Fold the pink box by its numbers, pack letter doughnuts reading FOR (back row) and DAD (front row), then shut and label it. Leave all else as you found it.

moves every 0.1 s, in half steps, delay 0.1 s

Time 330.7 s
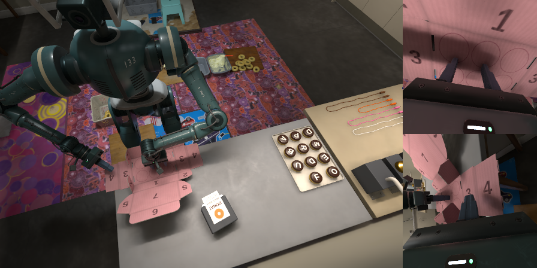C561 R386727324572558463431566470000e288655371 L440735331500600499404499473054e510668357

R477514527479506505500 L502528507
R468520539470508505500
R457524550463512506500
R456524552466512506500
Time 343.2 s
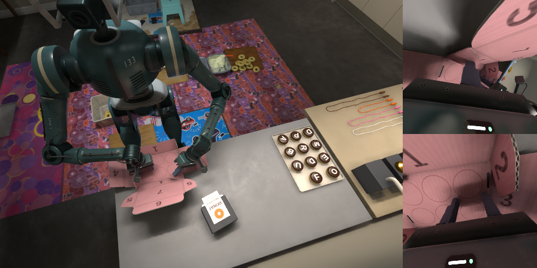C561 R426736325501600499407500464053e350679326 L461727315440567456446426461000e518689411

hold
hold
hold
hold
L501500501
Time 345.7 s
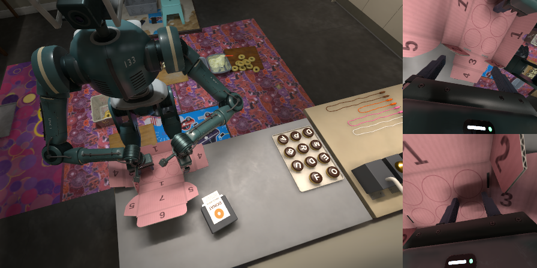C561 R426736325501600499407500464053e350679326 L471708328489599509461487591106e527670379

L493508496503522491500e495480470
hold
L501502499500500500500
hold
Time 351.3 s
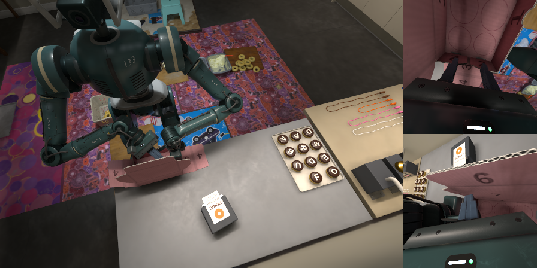C561 R457691320564566460426538445000e352676323 L465722338500600499472501596052e527672380

R521510423514500503500e507472479
R522520425517500505500
R521528429517500505500 L504528498
R517528442516500504500
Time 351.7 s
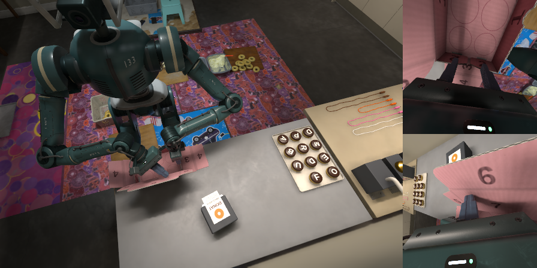C561 R462694305562572468425542449000e353671319 L465721337501600498472502596053e527672380

R512524456511502503500
R506516473
R503506491
R495490520493500499500
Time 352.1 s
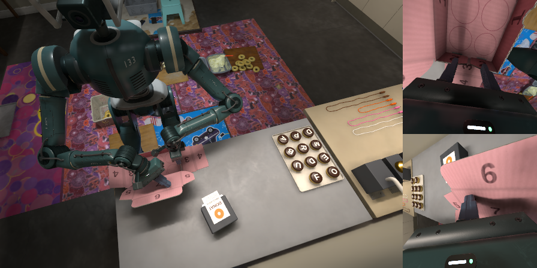C561 R464698298561575472424544452000e356670318 L465721337501600498472502596053e527672380

R487478546486500497500
R476474577480500495500
R464478596479500493500e471522519
R432490576493498496500
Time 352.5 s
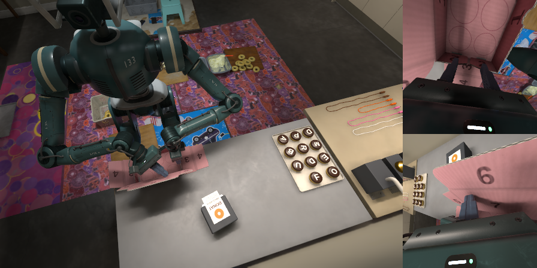C561 R460692310563569464425540447000e353672319 L465722337500600499472501596052e527672380

R399506542513498501500
R379516514528498505500
R374518504534498505500e361452530
R373518500536496506500
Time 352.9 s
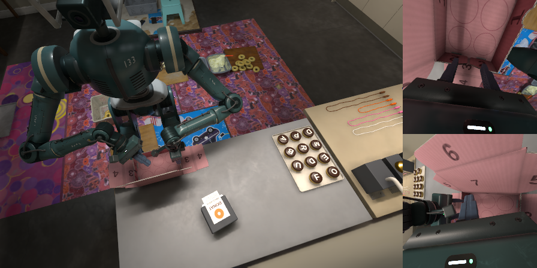C561 R438693318563572472426545451000e334671324 L465722337500600499472501596052e527672380

R374518499536496506500
R374518496535498503500
R375520491534498499500
R378524486531496496500
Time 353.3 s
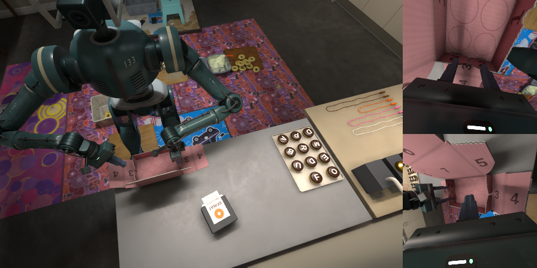C561 R411697318561579492425554461000e306657335 L465722337500600499472501596052e527672380

R382528479528496494500
R385534476527498490500
R392540474524498487500
R417564476517498488500
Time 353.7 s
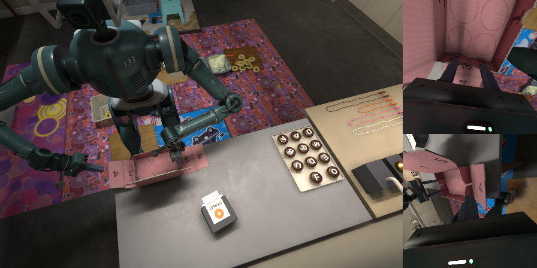C561 R385703314565575508429565472000e291642350 L465722337500600499472501596052e527672380

R447590480511498491500
R476594485508498494500
R493578490
R501544496
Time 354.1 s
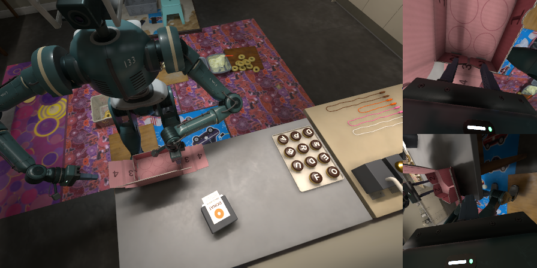C561 R375721311570570515434571476000e291645352 L465722337500600499472501596052e527672380

R501516499
hold
hold
hold
hold
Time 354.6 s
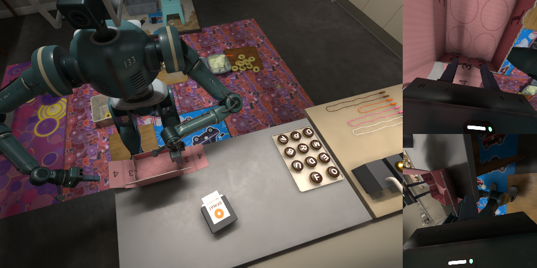C561 R375724311569570515433571476000e292648351 L465722337500600499472501596052e527672380

hold
R504502496
hold
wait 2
R526508502500498500500 L504526498503500500505
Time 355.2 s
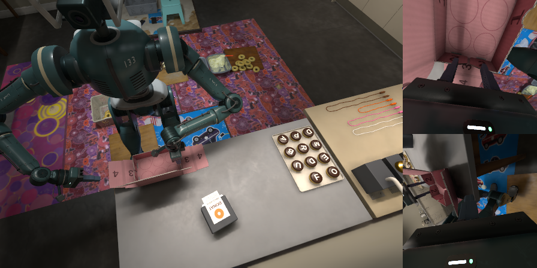C561 R375724311569570515433571476000e292649351 L465722337500600499472501596052e527672380

R550516506e517520480 L504524498504500501500
R562518510500498500500
R560512507501498499540
R554494510505498483540
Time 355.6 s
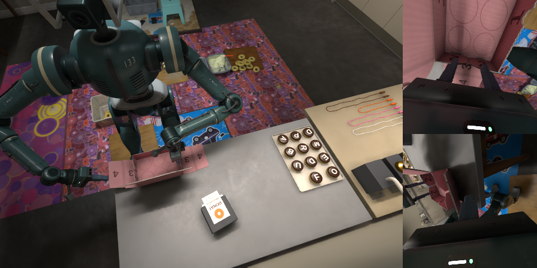C561 R385727312569570516434571475000e295652347 L465721337500600500472500596054e527672380

R551472510511498469540
R551466513511498466540
R553468514509498473532
R554478516507498481500
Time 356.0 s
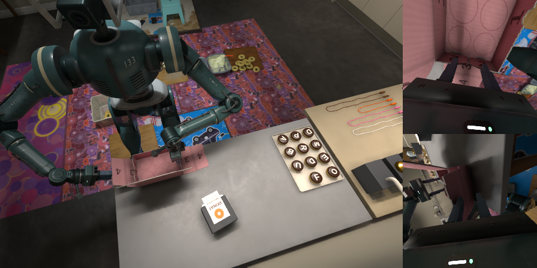C561 R396721315581554521450584479033e298658347 L465721337500600500472500596054e527672380

R555484514504498487519
R557496516
R557504516
R553512514493502507497
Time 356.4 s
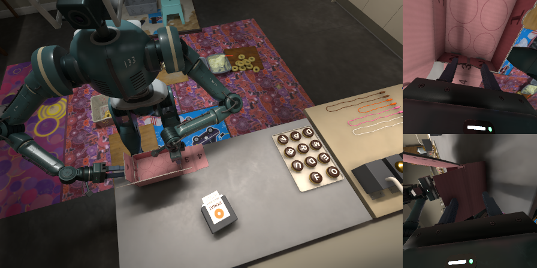C561 R407719319585547523457588480057e302663345 L465721337500600500472500596054e527672380

R547514509486504517500
R534512505479504525500e516476460
R523510499475506529495e516464454
R517508497474506530500
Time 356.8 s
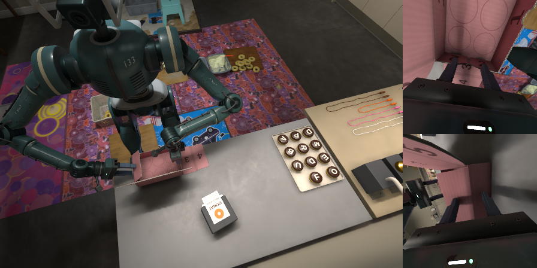C561 R416720321579560514446579472050e306663339 L465721337500600500472500596054e527672380

R515508495472506529500
R514508494471508530500
R514510491470512532500
R514512488465514533492
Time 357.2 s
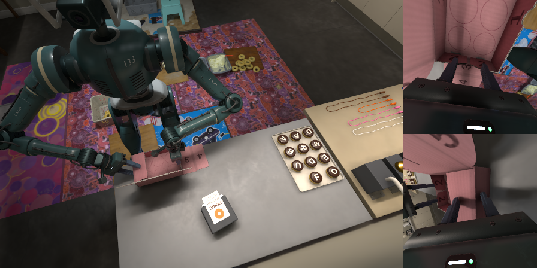C561 R419721321565576496429559460049e310661334 L465721337500600500472500596054e527672380

R512512484463516533500
R514510486464518532500
R514512486465520530500
R511514486465522528500
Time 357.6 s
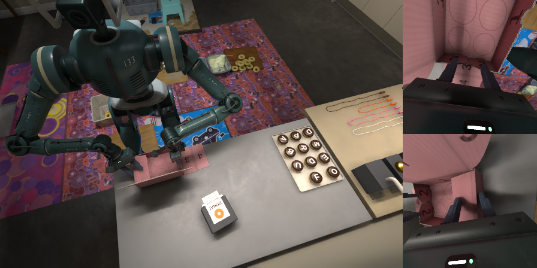C561 R420723319543585468413529459042e320670331 L465721337500600500472500596054e527671380

R509516481464522526500
R507518481464520523500
R507524481471514513500
R504526484479506505500e523516505
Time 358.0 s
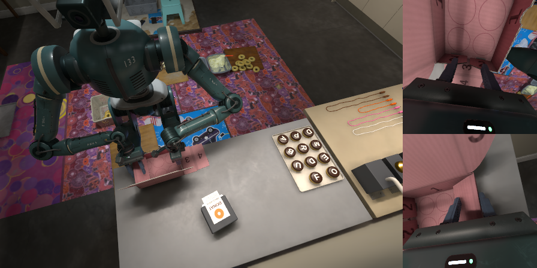C561 R422724316522578442405504469042e335680331 L465721337500600500472500596054e527672380

R503524489490502502500
hold
hold
hold
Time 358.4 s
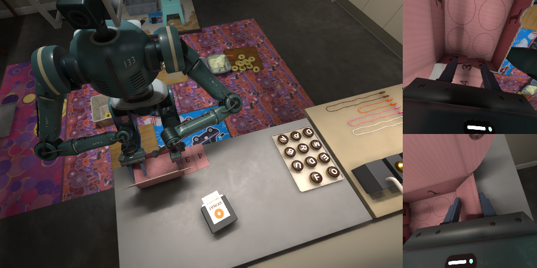C561 R422726314521574436404501470042e338682332 L465721337500600500472500596054e527672380

R501514493501498501500
R505522489
R507526484501496501500
R505526486
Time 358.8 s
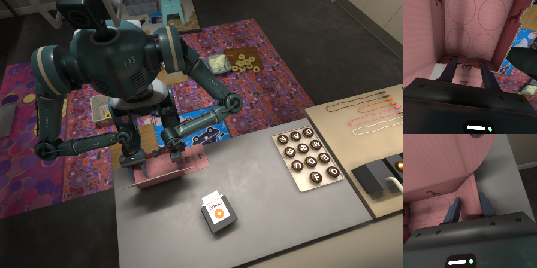C561 R423728313522574436405501469042e337682332 L465721337500600500472500596054e527672380

R503520489
R497518492501498501500
R493516493
R490516493501500501490
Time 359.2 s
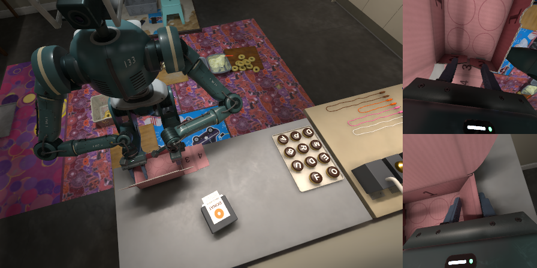C561 R423730312523574436406501467041e337682332 L465721337500600500472500596054e527672380

R490512496500500503460
R490508496
R493504496501500501500
hold
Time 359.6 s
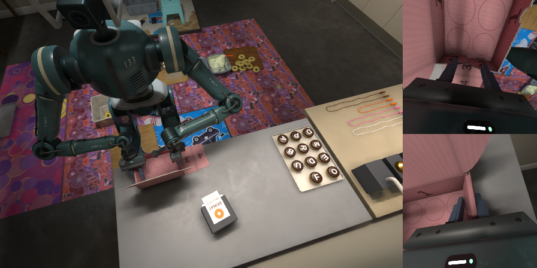C561 R421732311523573436406501467025e335681332 L465722337500600500472500596054e527672380

hold
hold
R501502499500500500500 L501502499500500500500
hold
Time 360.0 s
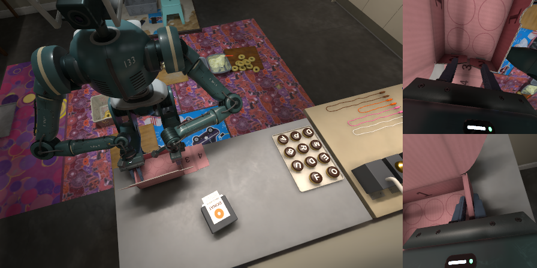C561 R421732311523574437405502468017e334681332 L465721337500600500472500596055e527672380

hold
hold
hold
R500504503500500500500 L503516506501500501500
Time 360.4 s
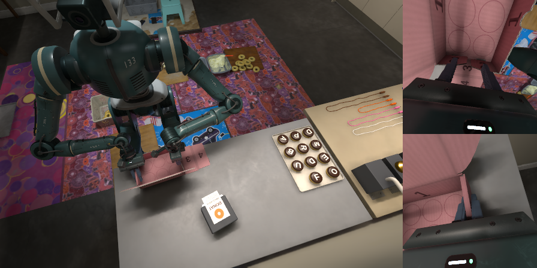C561 R420732311523574437405502467009e334681332 L465721336500600500472501596056e527672379

R497504503500500503500 L504524510504500501500
L503524511
hold
hold
hold
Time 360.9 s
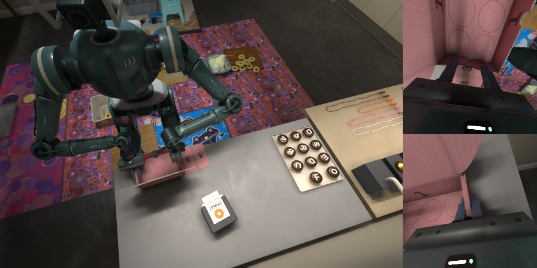C561 R420732311522574436405501467009e334681332 L465721336500600500472500596054e527671380

R499510501
R499516501
R499524501
R497534500
R497542500
R497544500
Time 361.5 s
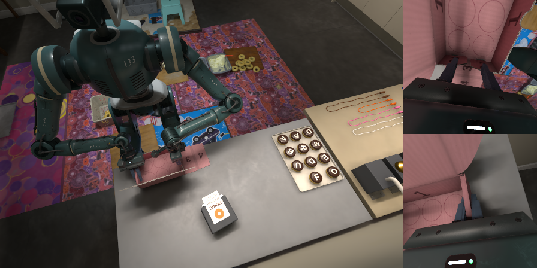C561 R420732311522574436406501467009e334681332 L465721336500600500472500596055e527671379

R497544500
hold
hold
R497534500 L503496508
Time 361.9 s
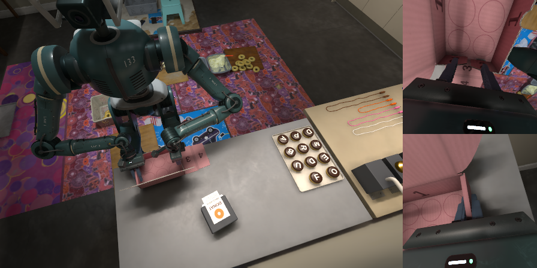C561 R420732311523574436406501467009e334681333 L465721336500600500472500596054e527671379

R497524500 L507468510503496503460
R499516501 L521448507499476513460
R500510500 L537446510498454523460
R500508500 L550468514496440530460
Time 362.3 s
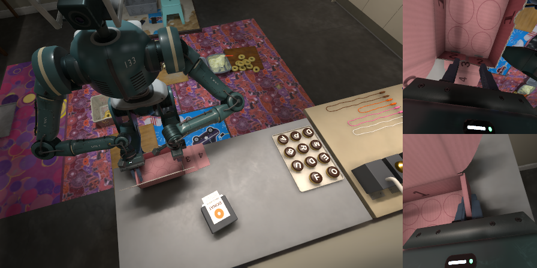C561 R420732311523574436406501467009e334682333 L467715338496600501466498594043e530669382

L554488516496434533467
L557500516499432533500
L558506517504434534500
L560514518506436537500
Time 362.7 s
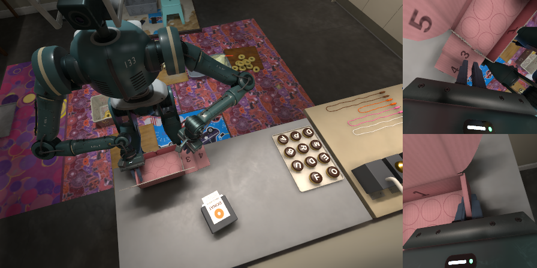C561 R420732311523574436406501467009e334682333 L478711342475596492429487569007e541660403

L560520518511438538500
L560526518516440541500
L560532518519444543500
L561538520521444545500
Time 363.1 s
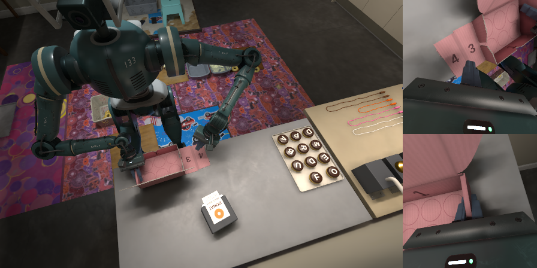C561 R420732311522574436405501467009e334682333 L491715346455588484413460529000e546644420

L560538518522446543500
L550532514519456538500
L537524510515466528500
L519512507507482515500
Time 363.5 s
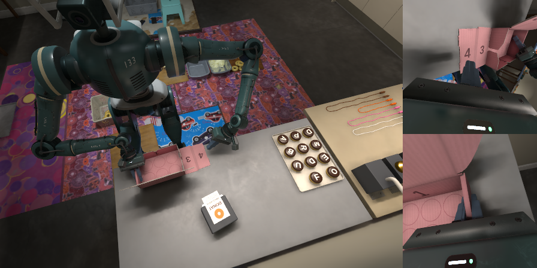C561 R420732311522574436405501467009e334682333 L504722349437574475426433490000e547639424

L506504503
hold
L499502499500500500500
hold
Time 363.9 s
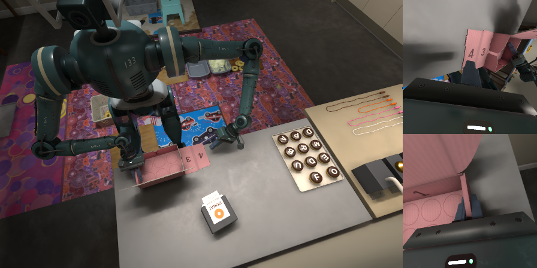C561 R420732311522574436405501467009e334682333 L506724350434570472432429482000e546639425

hold
hold
hold
L500500500
L499498501
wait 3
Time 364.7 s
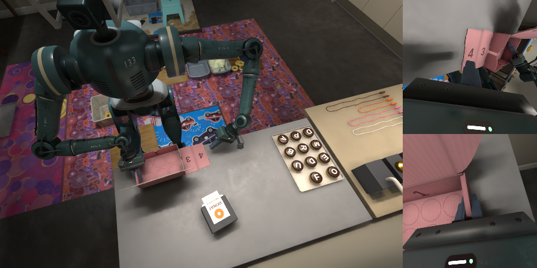C561 R420732311522574436405501467009e334682333 L506723351434570472432429482000e546638425

R499506499504500496500
R496504499507500487500e480490500
R496504499508500480500
R496502499509500476500 L499502499
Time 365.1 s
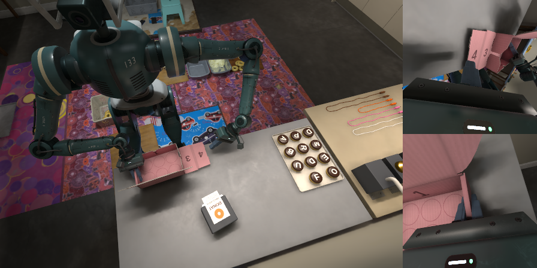C561 R420732311527573438406507467009e332681333 L506723350434570472432429482000e546638425

R496500499509500479500 L489504495
R496500499508502483500 L476508491
L463510484
R499500499 L456512480
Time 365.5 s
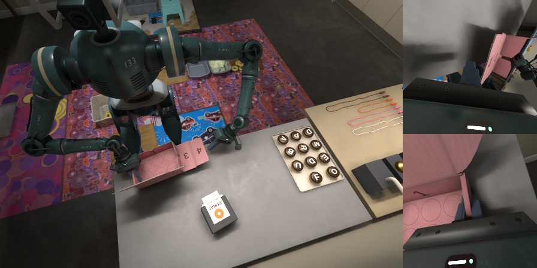C561 R419732311537572442408522469009e325679335 L503725349434570472432429482000e546640425

R501500499497500506500 L460512484
R503502500496500513500 L469510489
R504504501493498519500 L484504493
R506506503492500523500 L487500496500500503540
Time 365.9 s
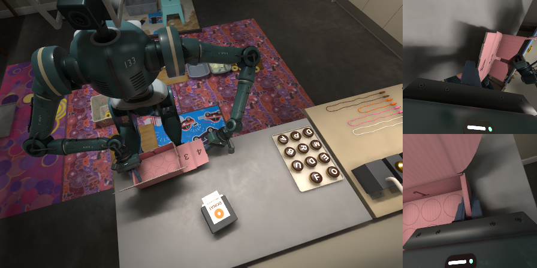C561 R419732310532573440406515468009e327679335 L495727346434570472432429482000e545646423

R507506504495500520500e538508486 L477486492495502517540
R506506503496500516500 L462468488489502531540
R503506503499498510500 L452464484488502533540
L446468481491502527540
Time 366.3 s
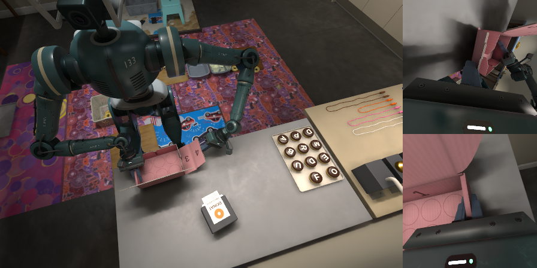C561 R420732311522574436405501468009e333681333 L490722344425558470443419486000e545649423

L446476479493502519540
L444484480496500513540
L444494480499500507537e493526482
L446502481499500501525
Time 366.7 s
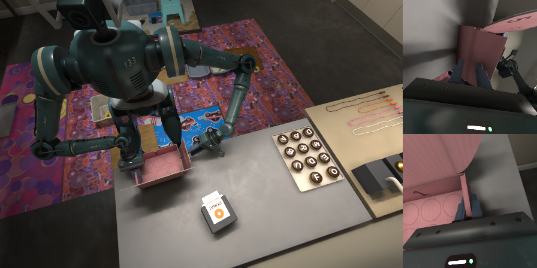C561 R420732311522574436405500467009e334681332 L478718340418547468453412491034e543655422

L451508481498500490500
R501506501501500501500 L456512483498498479500
L469508484496496469500
L481506488495494465500e512478470
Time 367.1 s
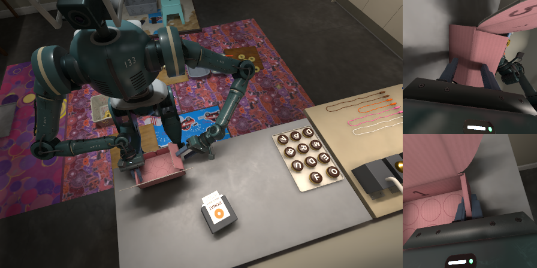C561 R420732311522574436406500467009e334681332 L468720337423555467445417491054e542659417

L487504490496494463495
L490506490496492463500
L493506490494492463500
L494508489493490461500
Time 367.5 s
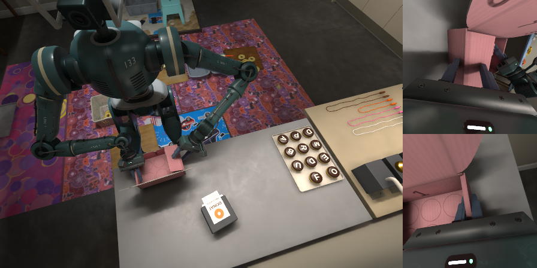C561 R420732311522574436406500467009e334681332 L465720335441571461426434491049e543656411

L494508483492488456492
L495510482489486454500
L494508480486484454500
L494508480488482455500
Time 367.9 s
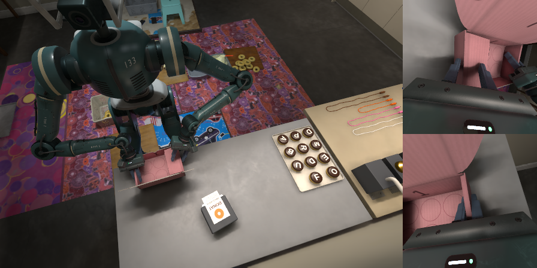C561 R420732310521574436405500469009e334681332 L465722332471583453409461486042e539665407

L495508482488480458500
R507506507 L498512482485478458500
L501514482484480459500
L501518482484484468500
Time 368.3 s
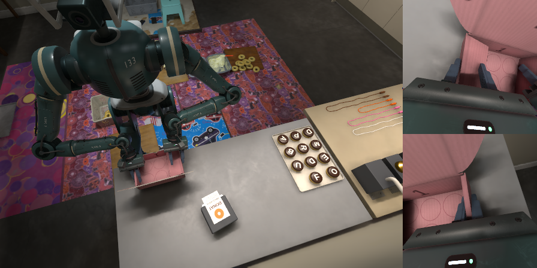C561 R419732310519574435404499471009e335681332 L465723330507582443404490473043e528679400

L502524480484492479500
L503524486488498492500e490508499
L498520493496500499500
hold
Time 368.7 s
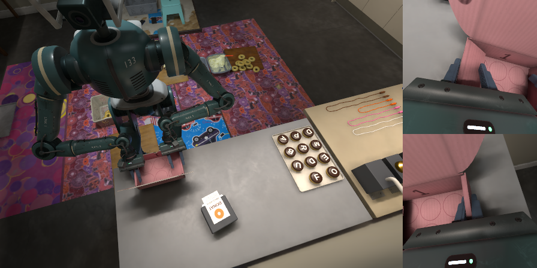C561 R419732310519574435404499471009e335681332 L466725327522574436405500468043e521686397

L496512499501502501497
hold
hold
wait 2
L499516499
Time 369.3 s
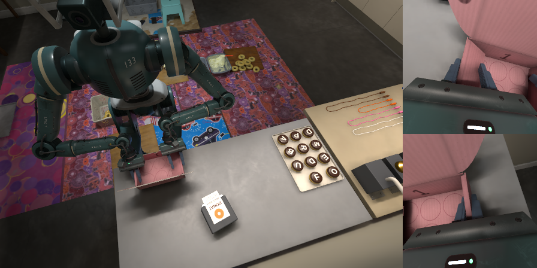C561 R419732310519574435404499471009e335681332 L466725327521574436405499468042e522685397

L501524499503504500500
L503528497
L504528498503504500500
L506524500
